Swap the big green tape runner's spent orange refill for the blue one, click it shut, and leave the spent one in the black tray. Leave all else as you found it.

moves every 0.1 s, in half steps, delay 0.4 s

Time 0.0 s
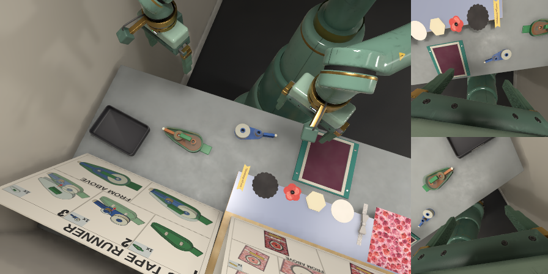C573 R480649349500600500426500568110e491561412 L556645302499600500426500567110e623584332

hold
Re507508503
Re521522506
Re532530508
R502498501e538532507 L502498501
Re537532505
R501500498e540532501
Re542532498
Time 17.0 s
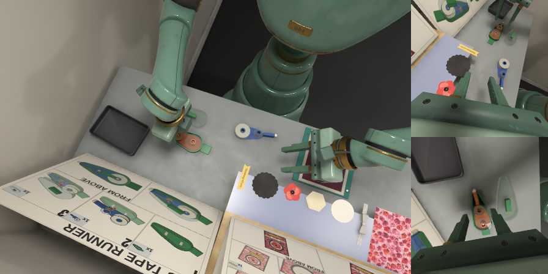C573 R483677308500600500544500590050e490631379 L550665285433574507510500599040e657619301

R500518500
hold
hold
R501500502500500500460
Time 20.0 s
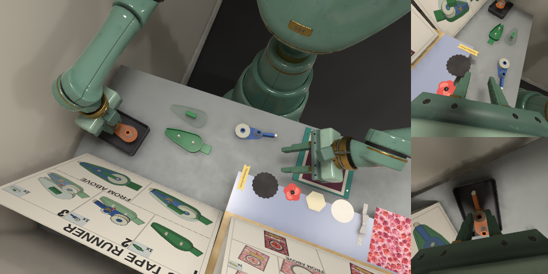C573 R439677313500600500549500587028e474618377 L550665285433574507510500599040e657619301

R500532500500500500516
R500520500
R500506500498500501500
hold
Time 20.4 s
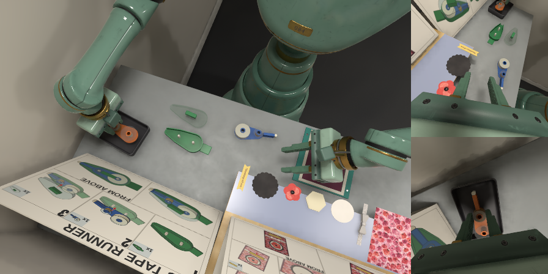C573 R439681313500600500550500587028e474617375 L550665285433574507510500599040e657619301

R501496502
R501478502
R506458501
R523458500500494500500
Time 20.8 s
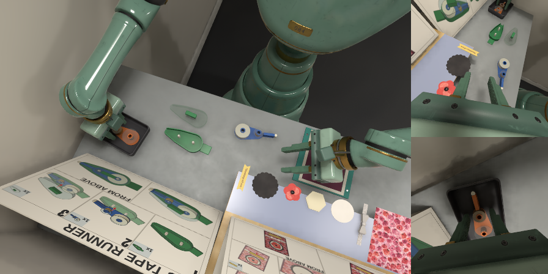C573 R438685313500600500550500587044e475617374 L550665285433574507510500599040e657619301

R547470501500490500504
R577484500502484499500
R600494499502478499504e524536524
R610498499502476499500
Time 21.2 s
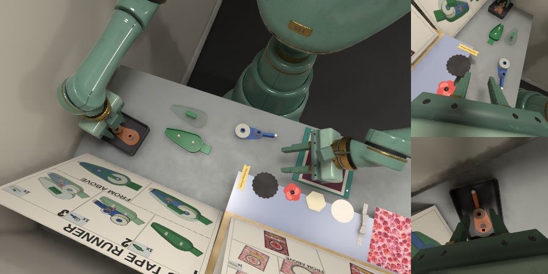C573 R439681313500600500550500587044e474618376 L550665285433574507510500599040e657619301

R612500499500476497500
R612500499500476497500
R612500499502476499505
R612498499502476499500
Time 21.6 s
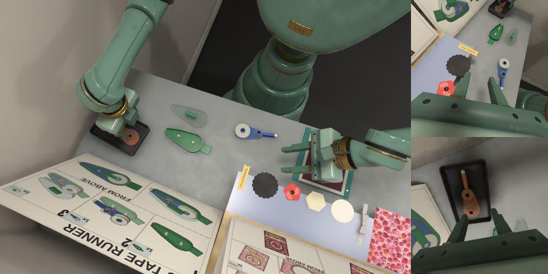C573 R453677312499600500540501592051e478624381 L550665285433574507510500599040e657619301

R612498499502476499503
R611498498500476500500
R610498499500476500503
R610498499500476497500
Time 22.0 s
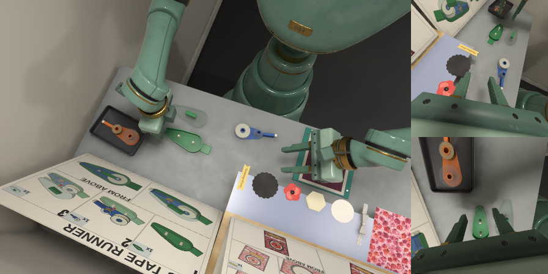C573 R476676312500600500523500597056e485631383 L550665285433574507510500599040e657619301

R610498499500476497500
R607498499500476500500
R602498500500478500504
R582498500500482500500
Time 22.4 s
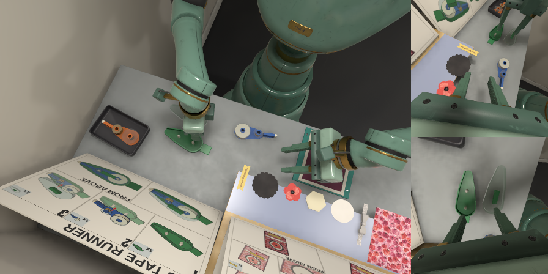C573 R499676311499600500506500600062e494635383 L550665285433574507510500599040e657619301

R558498499500488500500
R530498499502494499500
hold
R501500502
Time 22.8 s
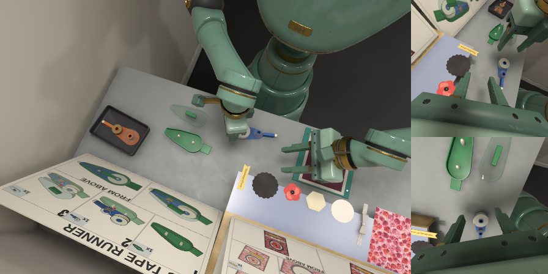C573 R522676311500600500489500599066e505637380 L550665285433574507510500599040e657619301

hold
hold
hold
R494516499500498500497
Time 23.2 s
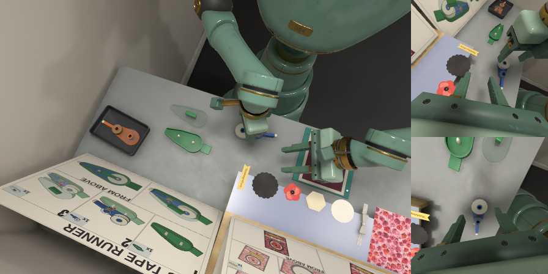C573 R530676311500600500483500599066e509637378 L550665285433574507510500599040e657619301

R492532499498496501494
R494536499
R498532501499498498500
R498528501
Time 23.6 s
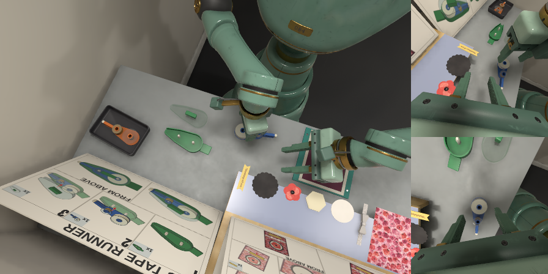C573 R530676311500600500483500599066e509637378 L550665285433574507510500599040e657619301

R498526501
R500516500
R500504500500500500497
hold
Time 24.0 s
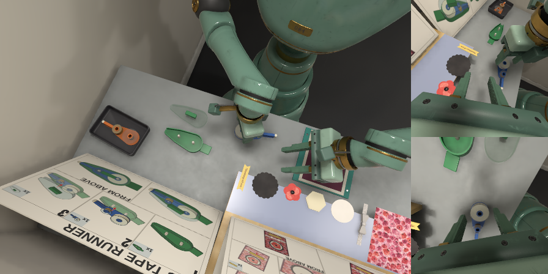C573 R529684311500600500481500598060e507638379 L551665285433574507510500599040e657619301

R501498502500500500460
R501500502500500500460
R500500500500500500490
R500500500500500500490
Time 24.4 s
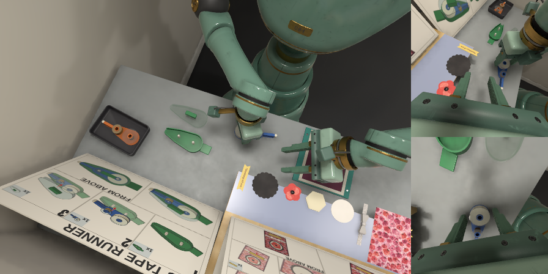C573 R529686311500600500481500598057e507638380 L550665285433574507510500599040e657619301

R500494500500500500490
R500472500
R498450501500498500500
R481444502500494500500
R460452501500486500500
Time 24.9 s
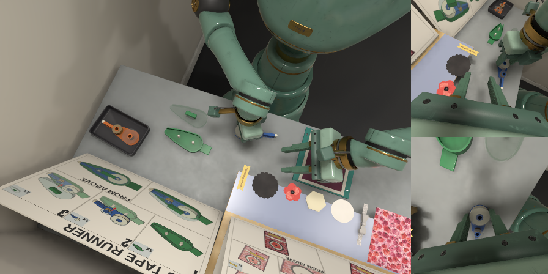C573 R529686311500600500481500598043e507638379 L550665285433574507510500599040e657619301

R428476499500476500500
R405498500501468502500
R393508499500464500500
R398508500500464500500
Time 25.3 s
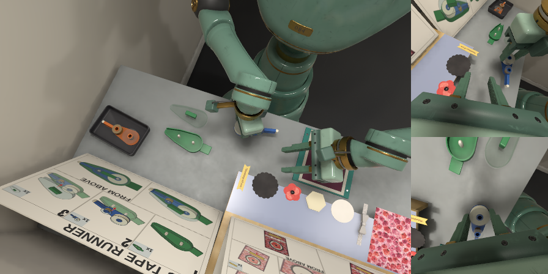C573 R526677311501600499478501597043e507638379 L551665285433574507510500599040e657619301

R416506501500472500500
R442504501498474501500
R469502500498444501500
R490500500498410501500
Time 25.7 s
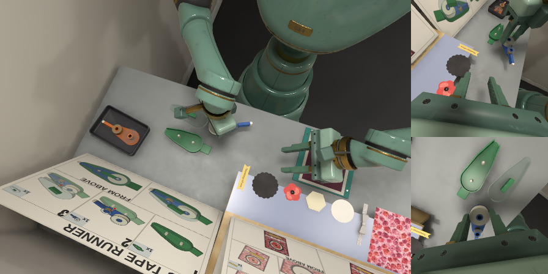C573 R507676311501600500455500589043e496635381 L550665285433574507510500599040e657619301

R498500501500392500500
R501500502500390500500
R500498500500388500500
R501498502500388500500
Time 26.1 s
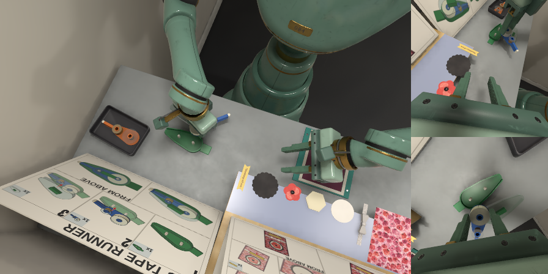C573 R496677311500600500428500569043e488632382 L550665285433574507510500599040e657619301

R500498500500388500500
R501500502499390498500
R500500500499390498500e493496501
R500498500500388500500
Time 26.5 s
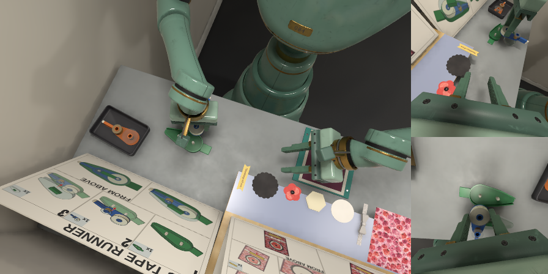C573 R496677311500600500400500495043e484630382 L550665285433574507510500599040e657619301

R500498500498388501500
R500500500498396501500
R501500502500434500500
hold
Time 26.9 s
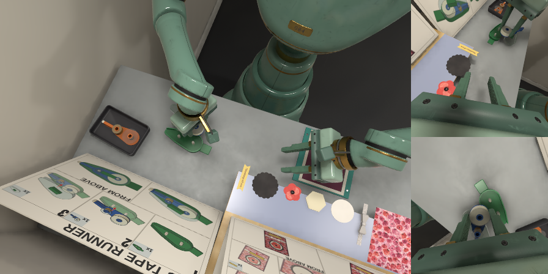C573 R496677311501600500435500424043e481628382 L550665285433574507510500599040e657619301

hold
R500500500500500500500
hold
hold
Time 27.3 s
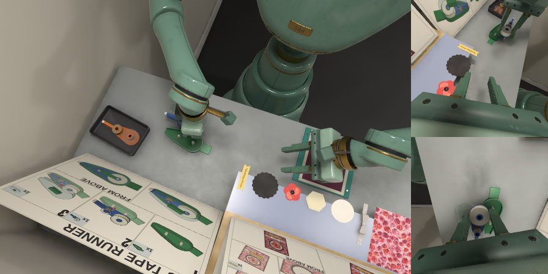C573 R496677311500600500489500401043e480626381 L550665285433574507510500599040e657619301

R496500485
R490502469
R487506462500498500500
R490508465
R494512479
R498516491
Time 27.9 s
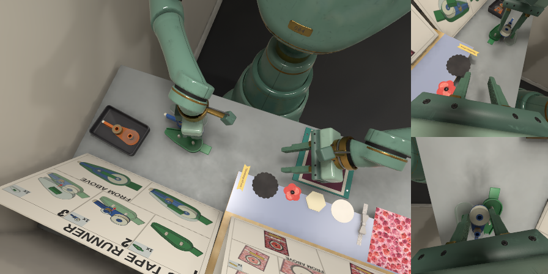C573 R496677309500600500489500401043e480626380 L550665285433574507510500599040e657619301

R500522500
R501522502
R501522502
R500520500
